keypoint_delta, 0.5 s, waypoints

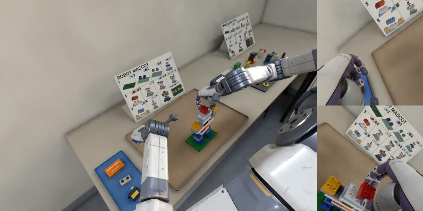R 167 565 572, 0 100 0, -70 0 72, 26, tips 15 26 124, 24 67 126, 6 67 125, -10 43 56, -22 41 51. L -102 640 447, 0 100 1, 66 0 -75, 31, tips 16 -15 107, 16 -78 108, 7 -44 74, -10 -40 66, -21 -39 60. Base. Camera 784, -5 68 73, 100 8 0

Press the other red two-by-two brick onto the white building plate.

R504505492486500513507499493t504530489i498483495m499485494r500500500l500500501 L500500500503500497497500503t499500500i500500500m500500500r500500500l499500499 B500500500
